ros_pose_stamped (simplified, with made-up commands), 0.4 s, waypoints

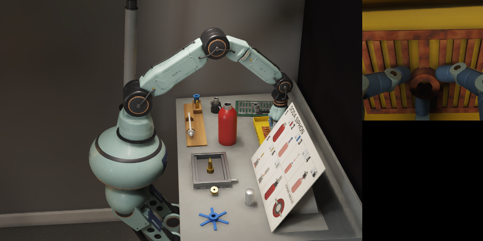R 568 68 22, 0 0 -100, 53 85 0, 33, tips 0 -24 145, 22 13 144, -22 12 145. Base. Camera 169 -1586 1124, -1 85 -52, 100 -1 -5
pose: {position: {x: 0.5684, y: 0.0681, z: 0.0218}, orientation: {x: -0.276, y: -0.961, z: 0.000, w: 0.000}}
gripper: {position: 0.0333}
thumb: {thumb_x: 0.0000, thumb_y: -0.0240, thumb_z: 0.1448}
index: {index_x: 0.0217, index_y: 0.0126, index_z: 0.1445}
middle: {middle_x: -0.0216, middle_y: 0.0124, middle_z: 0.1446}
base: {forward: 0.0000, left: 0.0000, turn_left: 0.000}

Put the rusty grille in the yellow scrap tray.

pose: {position: {x: 0.5684, y: 0.0681, z: 0.0272}, orientation: {x: -0.276, y: -0.961, z: 0.000, w: 0.000}}
gripper: {position: 0.0518}
thumb: {thumb_x: 0.0000, thumb_y: -0.0328, thumb_z: 0.1472}
index: {index_x: 0.0294, index_y: 0.0167, index_z: 0.1468}
middle: {middle_x: -0.0297, middle_y: 0.0170, middle_z: 0.1474}
base: {forward: 0.0001, left: -0.0001, turn_left: 0.000}
